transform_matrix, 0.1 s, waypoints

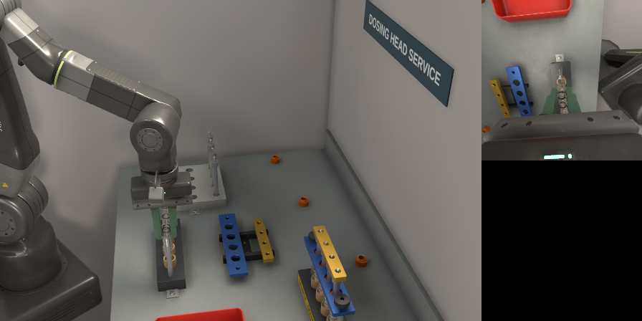R 239 -312 112, 0 0 -100, -83 56 0, 17. Camera -255 -1082 809, 58 64 -51, 73 -68 -2
matrix: -0.562 -0.827 0.002 0.239 -0.827 0.562 0.000 -0.312 -0.002 -0.002 -1.000 0.112; gripper: 0.017

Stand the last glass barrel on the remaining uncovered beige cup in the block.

matrix: -0.571 -0.821 0.003 0.238 -0.821 0.571 -0.003 -0.313 0.001 -0.004 -1.000 0.103; gripper: 0.012
